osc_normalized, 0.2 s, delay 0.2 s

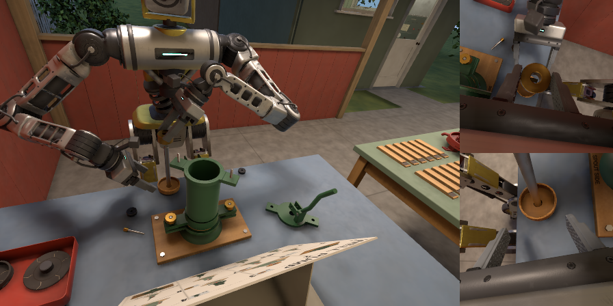R 284 -130 67, -10 63 -77, 99 16 0, 85. L 281 -65 225, 5 -64 -77, -100 -8 0, 43. Base. Camera 846 -137 570, -73 36 -58, 37 92 11

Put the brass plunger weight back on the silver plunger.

[0.000, 0.000, 0.000, 0.000, 0.000, 0.000, -0.55, 0.000, 0.001, -0.030, 0.000, 0.000, 0.000, 0.39, 0.000, 0.000, 0.000]
